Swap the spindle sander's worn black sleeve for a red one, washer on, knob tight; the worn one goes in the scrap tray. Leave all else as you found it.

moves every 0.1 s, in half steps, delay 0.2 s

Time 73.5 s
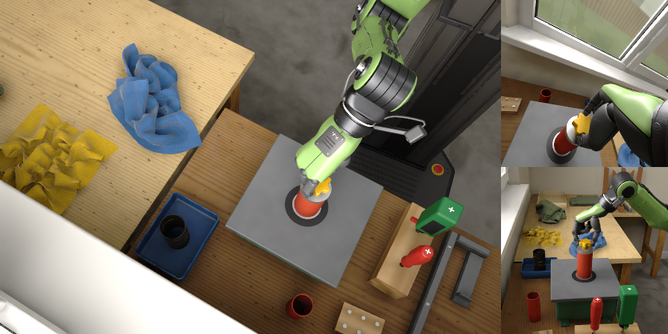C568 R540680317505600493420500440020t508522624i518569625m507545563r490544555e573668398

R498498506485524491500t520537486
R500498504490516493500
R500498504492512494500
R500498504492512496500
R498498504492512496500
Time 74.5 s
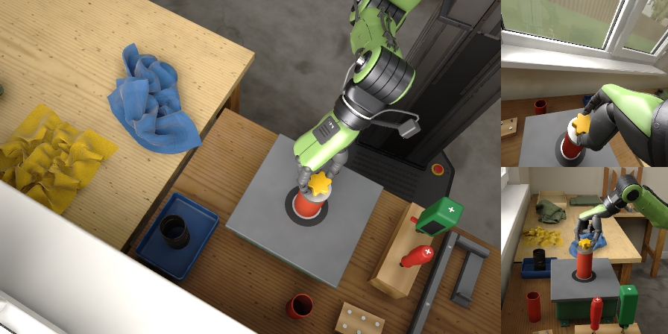C568 R540680317511596473408500461020t509522624i518569626m507545563r490544555e573668404

R500498504490512497500t519536486
R500498504490512495500
R498500504482516493500
R498500506473518492500
R498500506476514493500
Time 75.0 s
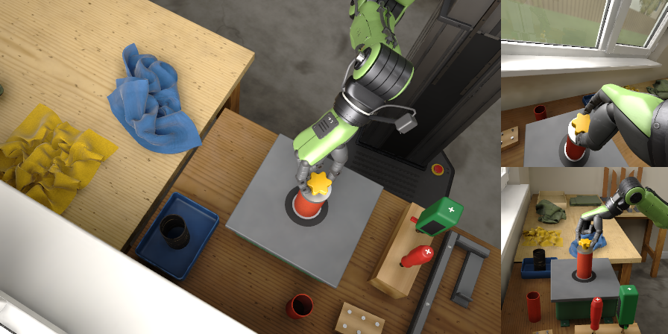C568 R540680318512593464405500468021t512522624i518570626m507545563r490544555e573669408

R498500504484510495500
R500498502488508497500
R498498502488506497500
R498498502488506497500
R498498504488506495500
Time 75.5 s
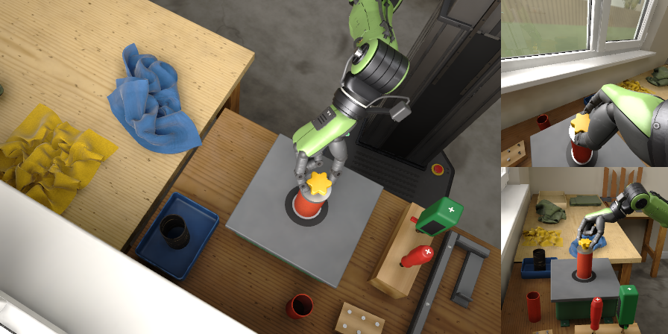C568 R540680318512585448403500477021t514522624i517570626m507545563r490544555e573668417

R498498502486506495500
R498498502486506495500
R496498502490504497500
R496498502496504498500
hold
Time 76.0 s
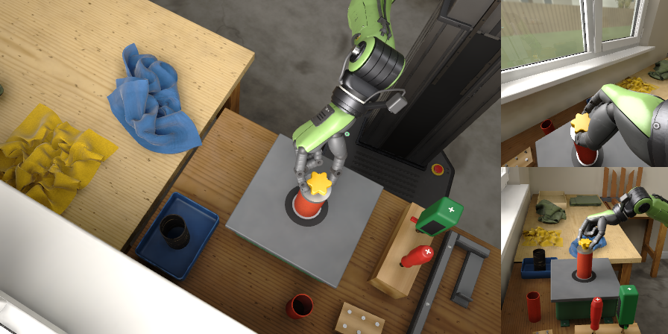C568 R540680318513578439402500479021t515522624i517571626m507545563r490544555e573667422

hold
R498494500t509519496i501479494
R498492500t499500500i500500501
R498490500t500499500i500501500
R496490500t500498500i500502500
